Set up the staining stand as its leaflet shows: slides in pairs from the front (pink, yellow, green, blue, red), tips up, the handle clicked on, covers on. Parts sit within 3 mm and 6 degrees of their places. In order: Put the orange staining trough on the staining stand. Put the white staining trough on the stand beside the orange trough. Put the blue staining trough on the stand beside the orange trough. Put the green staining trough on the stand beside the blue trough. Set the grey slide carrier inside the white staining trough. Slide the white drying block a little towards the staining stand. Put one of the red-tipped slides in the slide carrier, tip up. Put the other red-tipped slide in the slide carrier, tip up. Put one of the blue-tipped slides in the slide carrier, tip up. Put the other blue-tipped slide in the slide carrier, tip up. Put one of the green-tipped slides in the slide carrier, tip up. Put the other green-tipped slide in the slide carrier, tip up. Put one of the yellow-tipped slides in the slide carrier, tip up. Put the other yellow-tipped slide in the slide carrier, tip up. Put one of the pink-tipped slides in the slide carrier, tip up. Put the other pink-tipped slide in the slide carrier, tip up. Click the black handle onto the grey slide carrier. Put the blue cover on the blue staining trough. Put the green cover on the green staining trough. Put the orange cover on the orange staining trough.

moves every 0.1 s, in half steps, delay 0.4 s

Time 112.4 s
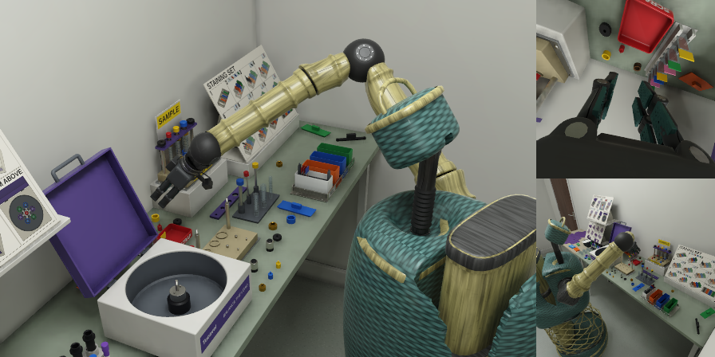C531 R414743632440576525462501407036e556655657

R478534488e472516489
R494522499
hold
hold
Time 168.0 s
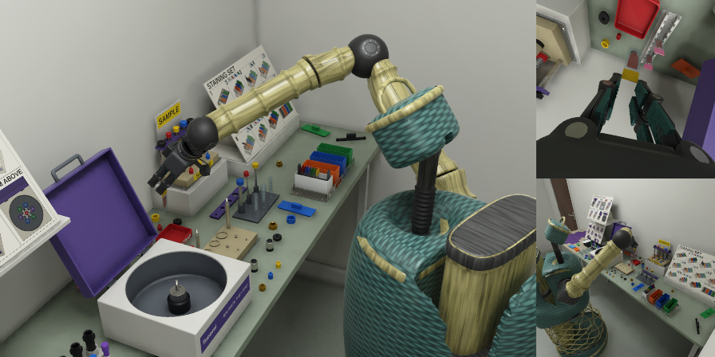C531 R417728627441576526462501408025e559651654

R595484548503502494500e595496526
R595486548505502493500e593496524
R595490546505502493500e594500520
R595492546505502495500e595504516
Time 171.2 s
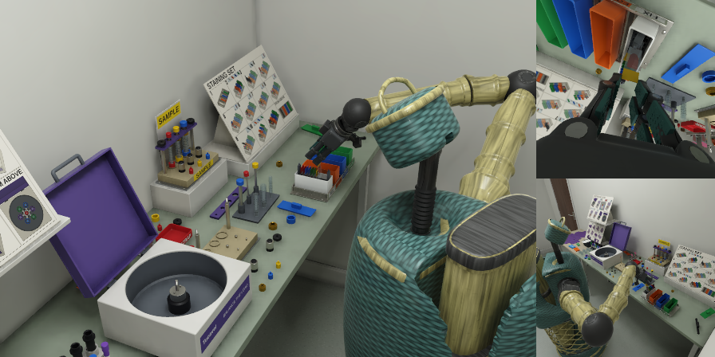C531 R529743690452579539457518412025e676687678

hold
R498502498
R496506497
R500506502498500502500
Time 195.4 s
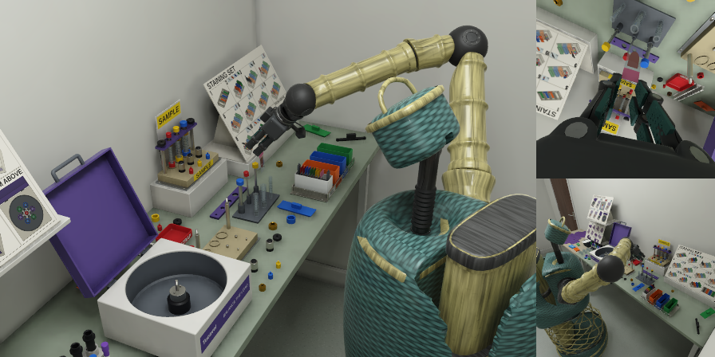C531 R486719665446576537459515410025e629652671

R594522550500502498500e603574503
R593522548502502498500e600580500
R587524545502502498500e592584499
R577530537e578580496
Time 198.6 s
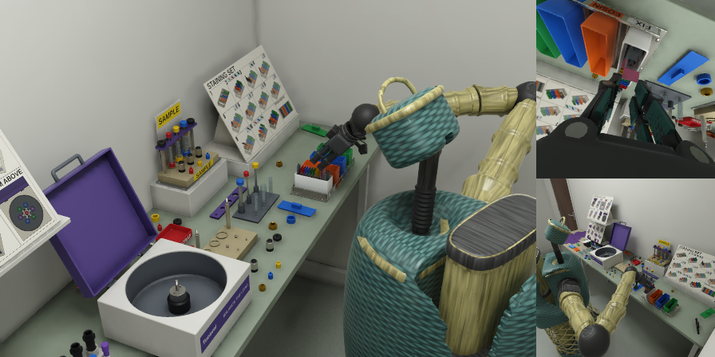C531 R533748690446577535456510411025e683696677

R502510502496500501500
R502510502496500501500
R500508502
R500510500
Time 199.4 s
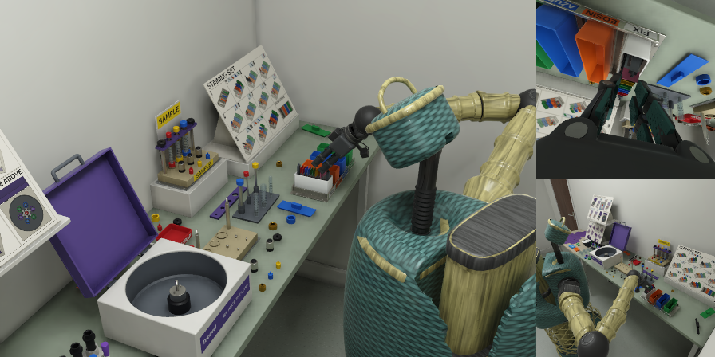C531 R534752692444577529456502410025e686702677

hold
hold
hold
R501468504
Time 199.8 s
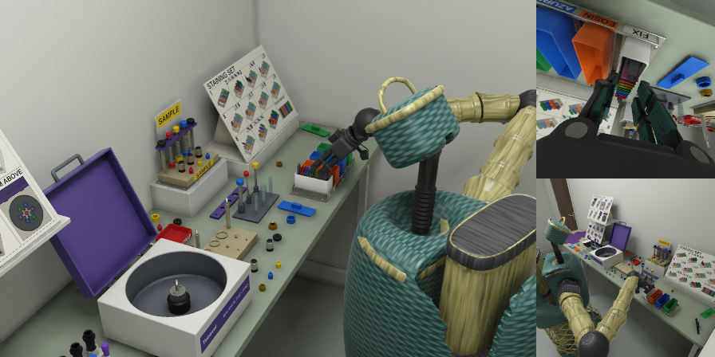C531 R534754692444577529456502410033e686702677

R503438515
R511436537497494493500e503488493
R516454564497488485500e494490499
R521482585495486481500e487492506
R527502595496484479500e484494509
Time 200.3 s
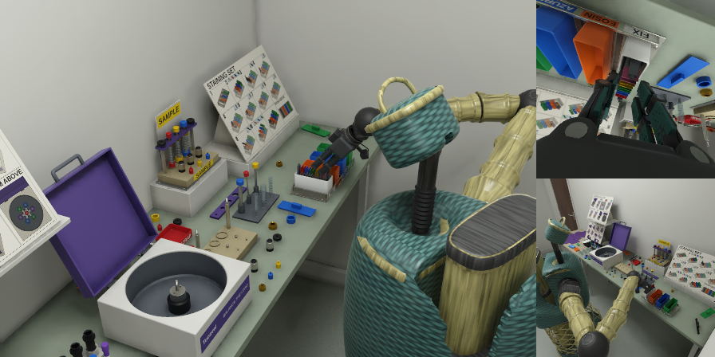C531 R534752692444577529456502410033e687702677

R531512597496484479500e480492510
R529516595498484479500e473488513
R527516597498484477500e466484516
R529516597498484477500
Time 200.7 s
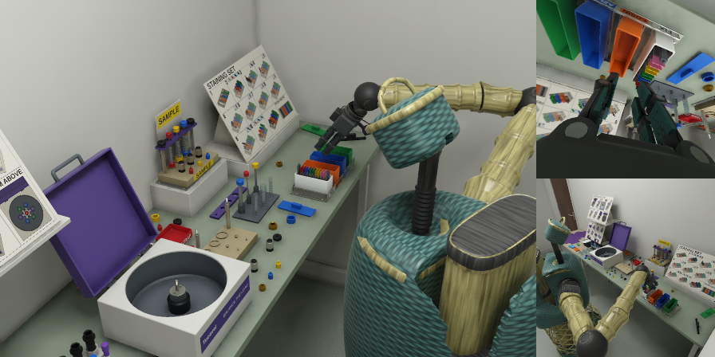C531 R538742705449583523463503407033e686700676

R529516597498486479500
R529514597498486479500
R529514595498484477500
R529516597498484477500e436484525
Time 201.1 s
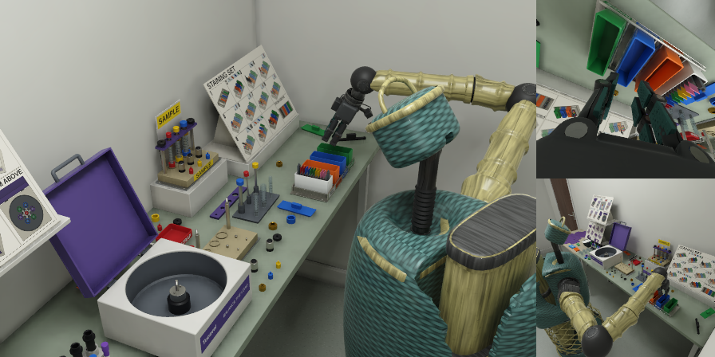C531 R545745727461591514476505403033e680697679

R527516597498484477500e430486526
R528518599498484477500e426490527
R529516597498486477500
R527520593498486479500
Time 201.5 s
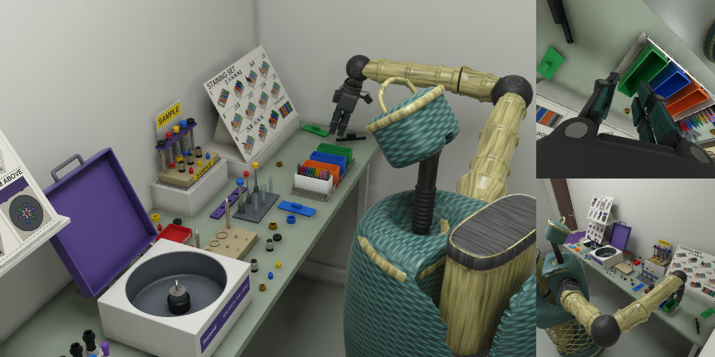C531 R551748746473596508488504401033e669692684

R519530573499488484500
R513542551501492486500
R509548528
R504544511503498496500e494520509
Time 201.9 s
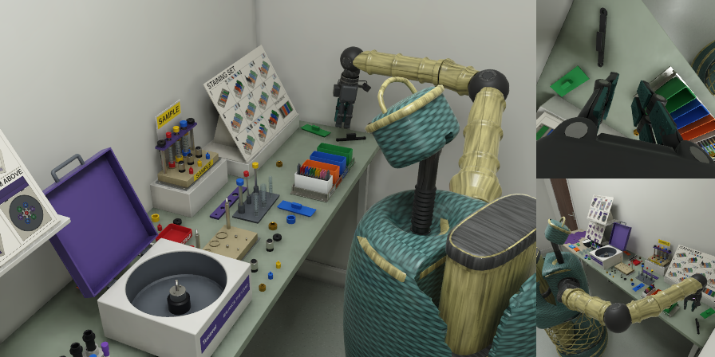C531 R558752771490600501502501400033e653690690

R502524502
R500508500
hold
hold
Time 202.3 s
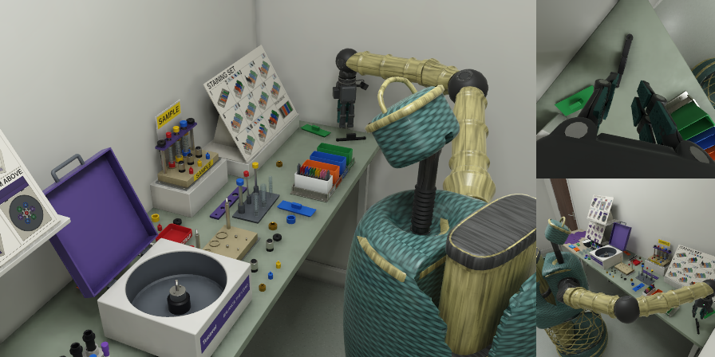C531 R562760783500600499509499400033e642693694

hold
R505512507
R508526514
R508534514
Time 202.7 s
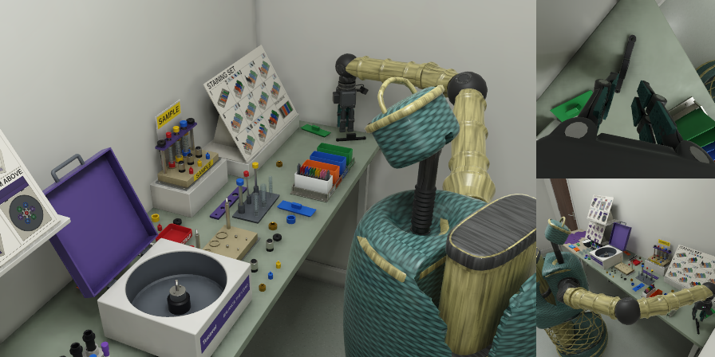C531 R562764783500600500510500400033e642694694

R504534511
R501532504
R500528500
R500516498
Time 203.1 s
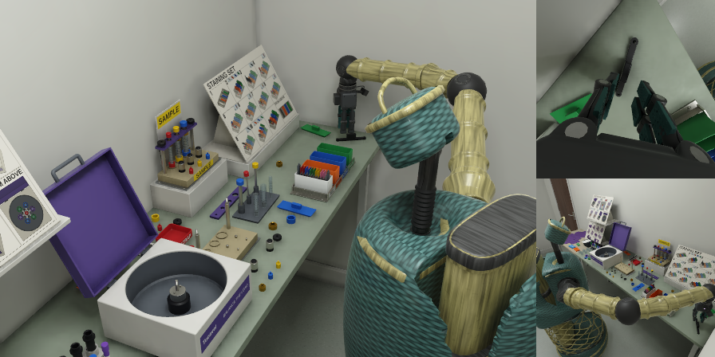C531 R563767785500600500510500400033e641696695

hold
R498498498
R498498498500500500480
hold
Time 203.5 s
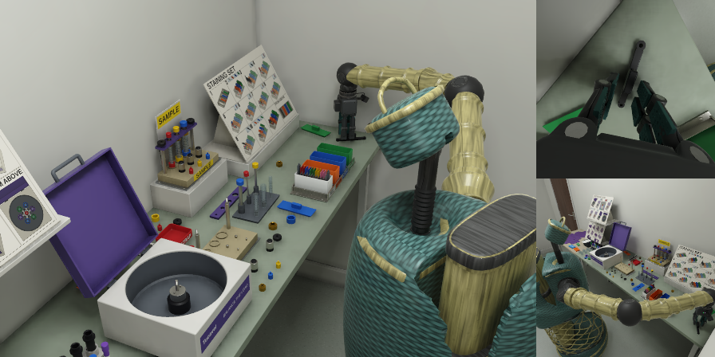C531 R564774787500600500510500400033e640698696

hold
hold
R500498498500500500487
hold
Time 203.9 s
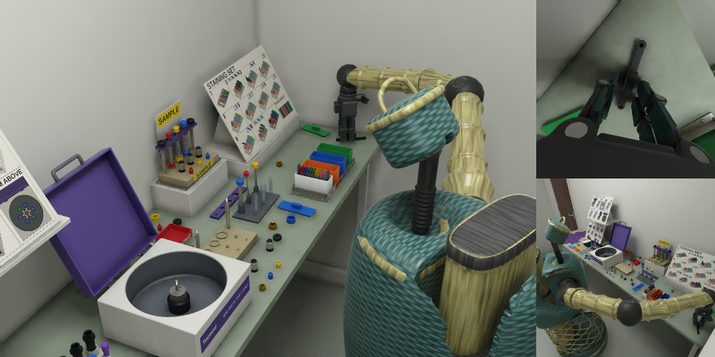C531 R564775787500600500510500400033e640698696

hold
hold
hold
hold
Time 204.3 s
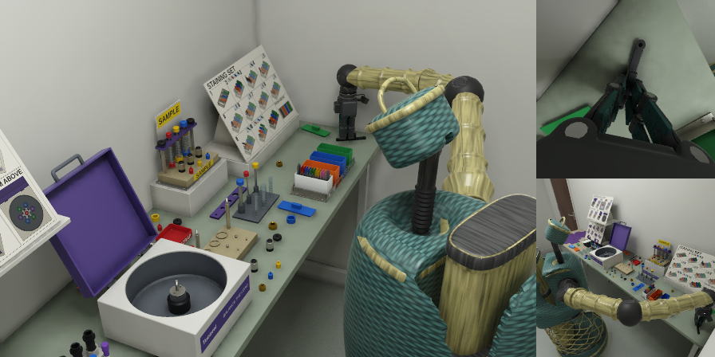C531 R564775787500600500510500400012e640698696

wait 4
R498498498
hold
hold
hold
R497464495e505494497
R492430486
R484414464500504500500
R472418442500510500500
R464440422500514498500e522464480
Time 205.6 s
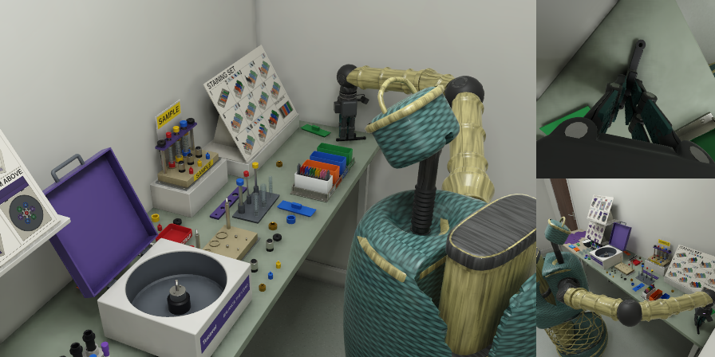C531 R564775786500600500510500400011e641698696

R460462409500518498500e524472482
R459474405498518500500e521474484
R457474402498518502500e515474485
R456476400498518502500e511472484
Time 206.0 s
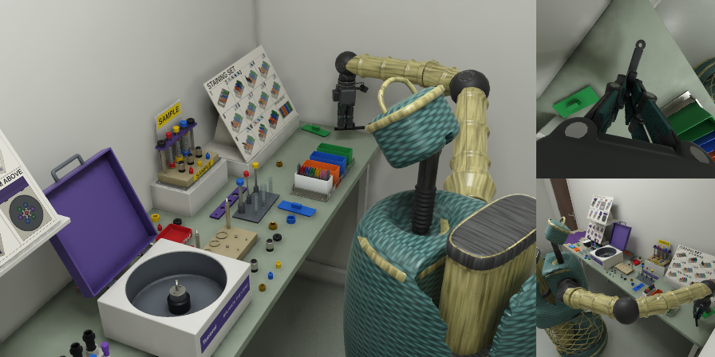C531 R560759779500600500506500400011e643691693

R456478400498518500500e505472485
R455476404498518500500e501472486
R455476404498516500500e496472487
R455476402498516500500e492470486
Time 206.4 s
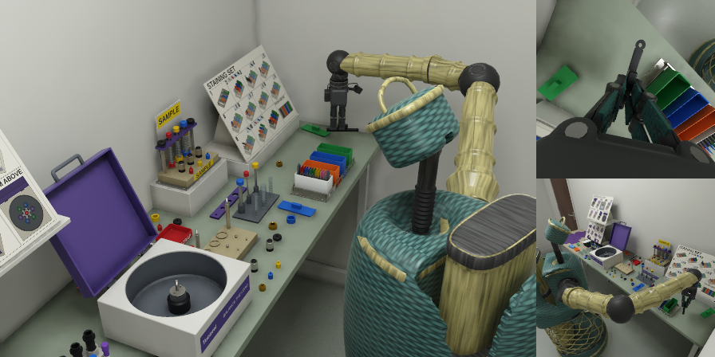C531 R551752759500600501493501400011e648685689

R454478400498518500500e486466485
R453478402500518500500e485466485
R455476402498518500500
R455476402498518502500
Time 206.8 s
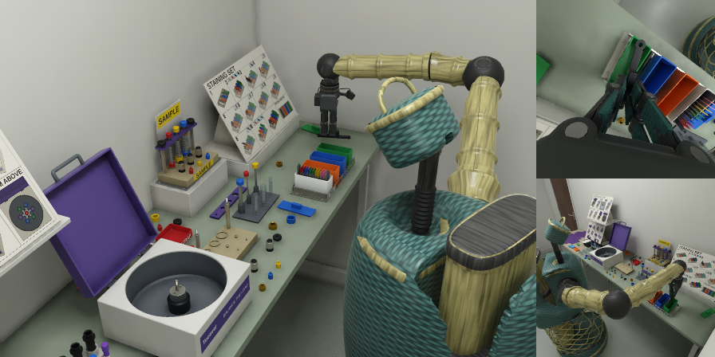C531 R541747738500600501480501402011e649678685

R457482406498516502500e475466483
R464504422498514500500e475478491
R472528442498510500500e476488500
R482544466498506502500e483500505
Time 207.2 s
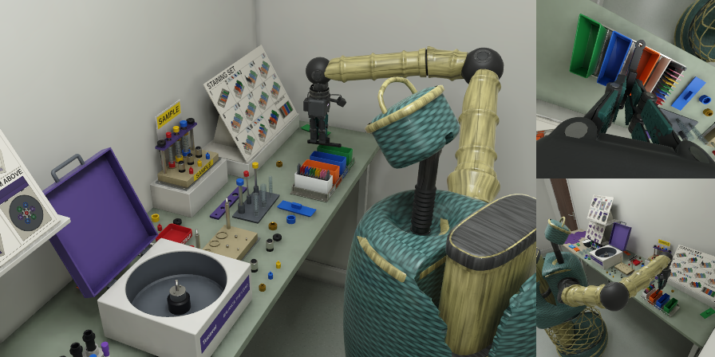C531 R533742719501600501468501405011e645670682

R493544484e490510508
R499528496500500500500e497510507
hold
hold
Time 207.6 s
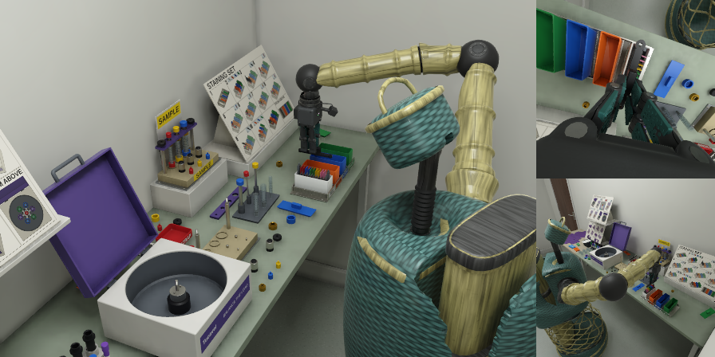C531 R523742699500600500457501410011e640664679

hold
hold
hold
R500500500
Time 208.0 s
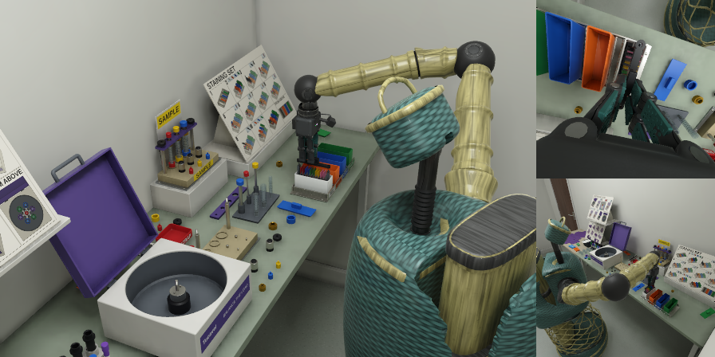C531 R523749697500600500456500410011e639666681

R502500500
hold
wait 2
R498502500
R500506500500502502500
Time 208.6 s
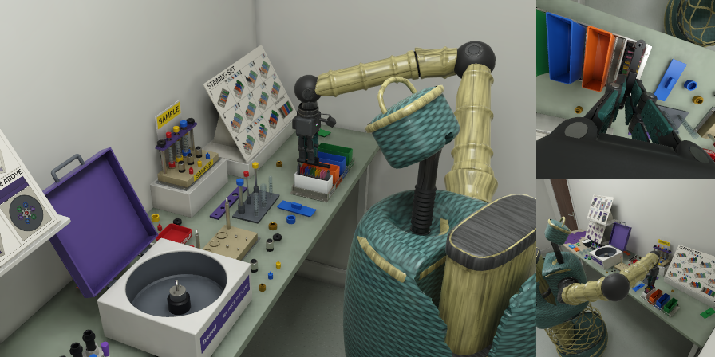C531 R523749697500600500456500410011e639666681

R500510500
R500510500
R500510498
R500510498
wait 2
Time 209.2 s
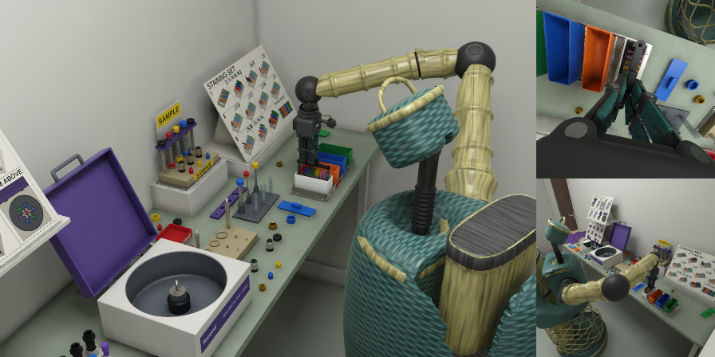C531 R523750698499600500455500411011e639666681

hold
hold
hold
hold
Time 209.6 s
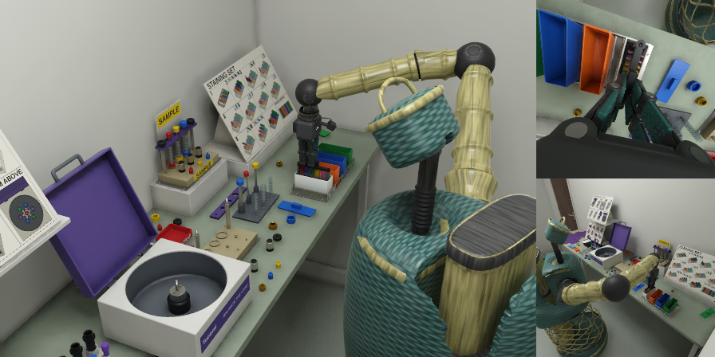C531 R523752698499600500455500411011e639667681

hold
hold
hold
R498504500
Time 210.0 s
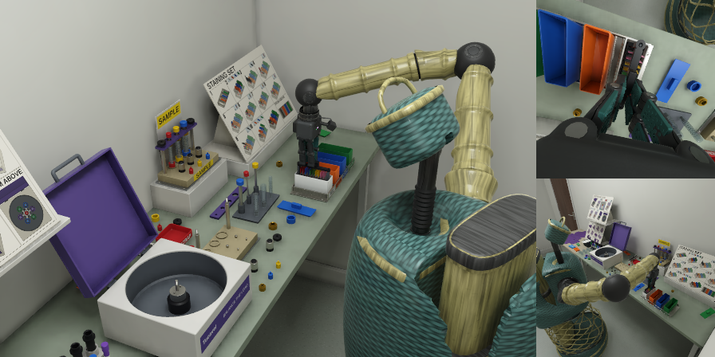C531 R523752698499600500455500411011e639667681

R498510500
R500516500
R500520500
R500526500
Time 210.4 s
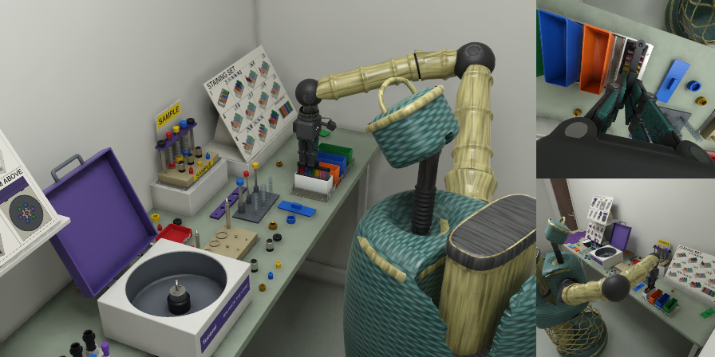C531 R523752697499600500455500411011e639667681

R500530500
hold
hold
R500516500
